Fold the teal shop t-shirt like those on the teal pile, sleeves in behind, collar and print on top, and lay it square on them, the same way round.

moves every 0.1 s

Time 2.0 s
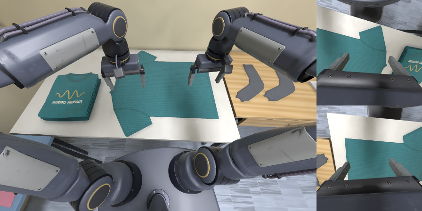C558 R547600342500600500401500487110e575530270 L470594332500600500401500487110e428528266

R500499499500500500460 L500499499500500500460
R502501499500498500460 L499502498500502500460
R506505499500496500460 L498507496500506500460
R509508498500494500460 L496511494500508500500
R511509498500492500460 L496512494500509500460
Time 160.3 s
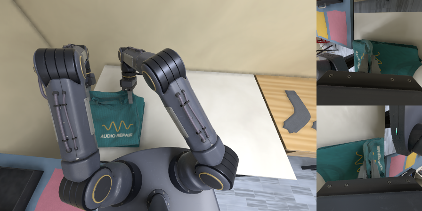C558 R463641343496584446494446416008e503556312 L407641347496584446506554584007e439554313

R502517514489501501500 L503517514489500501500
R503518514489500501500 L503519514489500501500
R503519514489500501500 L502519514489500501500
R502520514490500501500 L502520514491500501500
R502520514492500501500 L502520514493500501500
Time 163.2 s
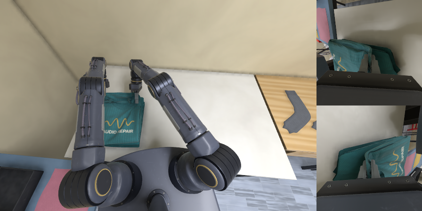C558 R465672362495580440494439421009e502597334 L408672368496580440505560580006e433598332

R501502499502500500500 L501501504503500500500
R501503499502500500500e495500496 L502501504503500499500
R501502498503500500500e494497497 L502501504504500499500
R501502498 L501501504504500500500
R501501499502500500500 L501501503
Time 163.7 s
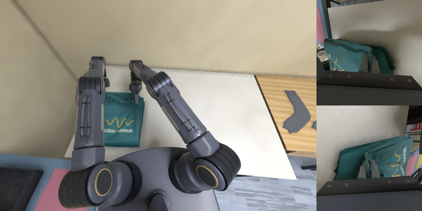C558 R465674362495582442494442419009e501594332 L409673371496583445506555583007e433598332

R501501499
L501499499501500500500
hold
L501499499
hold
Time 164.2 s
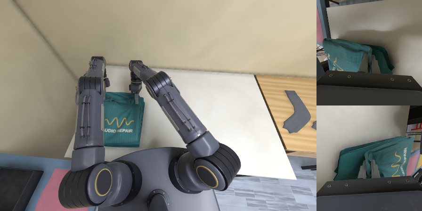C558 R465674362495582443494443418009e501594332 L409674371496584446506554584007e433598332

hold
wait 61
R502501499500500500523 L501499499500500500526
hold
R501500498
hold
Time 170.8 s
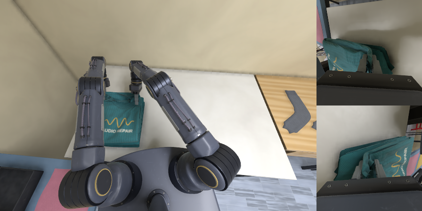C558 R465674362495582443494442419029e501594332 L409674371496584445506555584013e433598332

hold
hold
hold
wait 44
R504499499 L498499499501500500500
R509499499 L494499499502500500500
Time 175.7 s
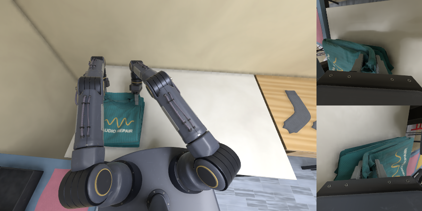C558 R465674362496582443494442418032e501594332 L408674371496584446506554584033e432598332

R513499500 L489498499502500500500
R515499500 L486498499502500500500
R517500500 L484499500503500500500
R519499500 L484499500503500500500
R519498499502500500500 L484498499503500500500
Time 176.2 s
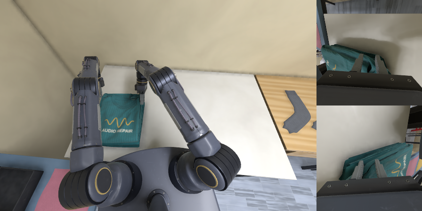C558 R474674363495582443494443418032e504589333 L399674372497587450506550586033e428598331

R517496499504500499500 L485496499504500500500e496496497
R514490498508500499500 L487490497507500500500
R511484498512500499500 L490484496510501500500
R507477495515499499500 L494476493513500499500
R503472493517499499500 L499472491515500499500
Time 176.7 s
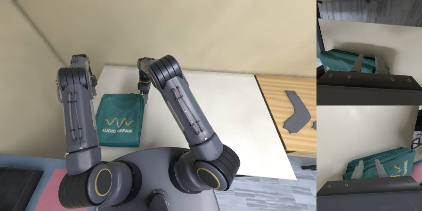C558 R480666362497592461494461408032e505571325 L393666370498594466506534594033e427581326

R499469492518500499500e494457463 L502469489516500499500
R497469492518500498500 L504469488516500499500
R495474493518500498500 L505474488515500499500
R494479494517500499500 L507480489513500499500
R496487496512500499500 L506487493508500500500
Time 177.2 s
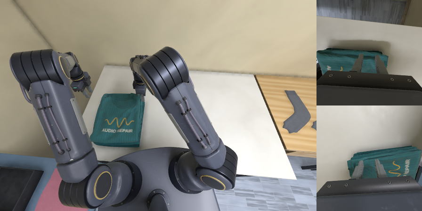C558 R477652359499600493493493400032e503550304 L396652365500600494507506600033e428554311

R500495498 L503495497503500500500
hold
hold
L501498499
hold
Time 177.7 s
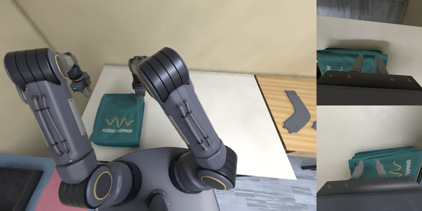C558 R477652358500600495493495400032e502548302 L396652364500600495507505600033e428552309

hold
R500500499
hold
hold
hold
R505497497500500500540 L500497497500500500540
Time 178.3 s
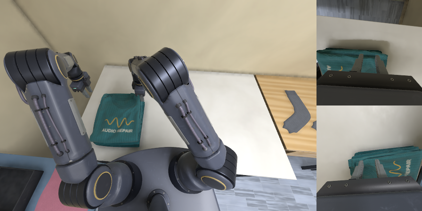C558 R477652358500600495493495400032e502549302 L396652364500600495507505600033e428552309

R510494493500500500540 L499494494501500500540
R518490489501500500540 L497489490501500500540
R525486485501500500540 L496485486501500500540
R532481481501500500540 L494481482501500500540e500487485
R536479478501501500540 L493479480501500500540
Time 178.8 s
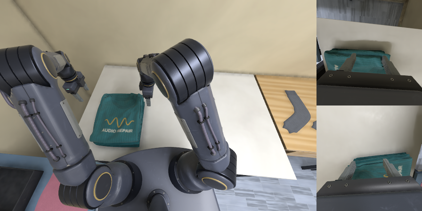C558 R489645351500600496493496400083e510540295 L393645358500600496507504600076e428546303

R540478476502501500534e529476474 L492477479501501500537
R542476475e532477472 L491476477501501500500
R541476475501500499500 L492477477501500500500
R539478477501500499500 L493478479502500500500
R533482481 L493481483
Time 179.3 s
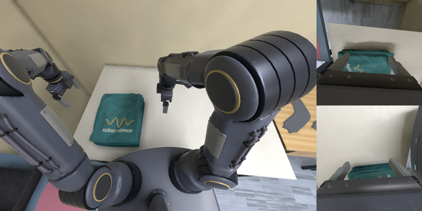C558 R510633339499600499492499400110e530528280 L388633346500600500508500600110e425538289

R528485484 L494484486
R520489488501500499500 L496489490500500500500
R512493492 L498493493
R506496496 L499496496
hold
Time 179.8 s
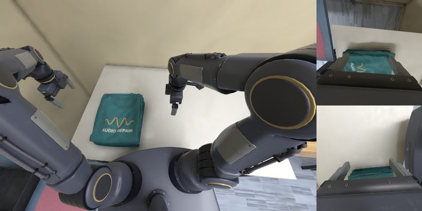C558 R518628334500600500492500400110e542525274 L386628343500600500508500600110e424535284

hold
hold
hold
hold
hold
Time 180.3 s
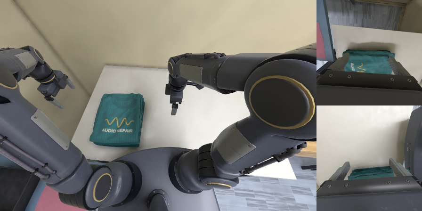C558 R518628334500600500492500400110e541525274 L386628343500600500508500600110e424535284

hold
hold
hold
hold
hold
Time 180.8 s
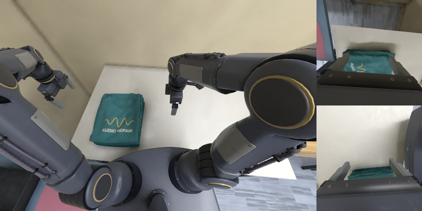C558 R518628334500600500492500400110e541525274 L386628343500600500508500600110e424535284

done
